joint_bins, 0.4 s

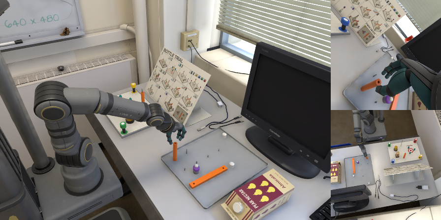R joints -50 -16 -67 129 2 23 -29, 428 -86 861, 0 0 -100, 99 10 0, 30, tips 12 18 105, 20 61 105, 5 60 105. Torso joints 408. Base. Camera 18 -670 1541, 43 68 -60, 84 -54 -1

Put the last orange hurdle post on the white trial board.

102 132 100 133 138 115 116 95 128 128 128 128 128 128 128 128 128 128 128 128 128
